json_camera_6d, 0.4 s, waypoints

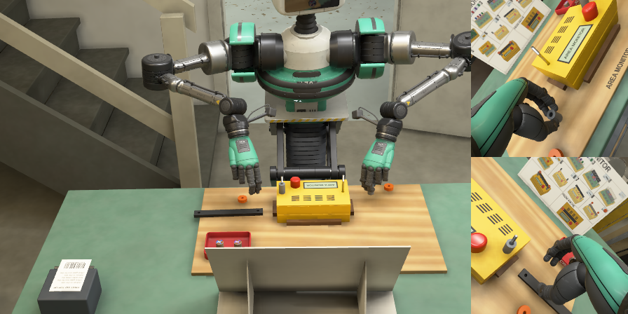R 45 76 1853, 8 86 51, 20 49 -85, 38, tips 15 20 124, 24 73 125, 6 73 126, -10 41 65, -22 40 58. L 388 81 1914, 6 85 52, 53 -47 70, 9, tips 15 -33 124, 24 -58 125, 6 -57 125, -10 -40 62, -21 -39 55. Base. Camera 1151, -6 -85 -53
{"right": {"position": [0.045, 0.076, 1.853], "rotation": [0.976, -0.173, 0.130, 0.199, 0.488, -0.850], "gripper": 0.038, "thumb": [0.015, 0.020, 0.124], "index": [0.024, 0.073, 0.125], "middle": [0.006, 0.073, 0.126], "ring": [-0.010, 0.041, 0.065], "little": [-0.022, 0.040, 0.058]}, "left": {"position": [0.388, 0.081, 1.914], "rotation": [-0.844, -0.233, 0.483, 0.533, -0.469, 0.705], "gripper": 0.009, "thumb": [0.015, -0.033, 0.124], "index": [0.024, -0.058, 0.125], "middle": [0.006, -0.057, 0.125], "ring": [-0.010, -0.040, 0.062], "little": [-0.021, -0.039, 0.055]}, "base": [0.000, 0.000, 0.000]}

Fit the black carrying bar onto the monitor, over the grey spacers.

{"right": {"position": [-0.018, 0.127, 1.882], "rotation": [0.997, -0.056, -0.054, -0.017, 0.519, -0.855], "gripper": 0.038, "thumb": [0.015, 0.019, 0.124], "index": [0.024, 0.074, 0.125], "middle": [0.006, 0.074, 0.125], "ring": [-0.010, 0.040, 0.066], "little": [-0.021, 0.039, 0.059]}, "left": {"position": [0.346, 0.027, 1.854], "rotation": [-0.844, -0.233, 0.483, 0.533, -0.468, 0.705], "gripper": 0.000, "thumb": [0.016, -0.043, 0.121], "index": [0.023, -0.052, 0.123], "middle": [0.006, -0.053, 0.123], "ring": [-0.010, -0.041, 0.057], "little": [-0.021, -0.040, 0.053]}, "base": [0.000, 0.000, 0.000]}
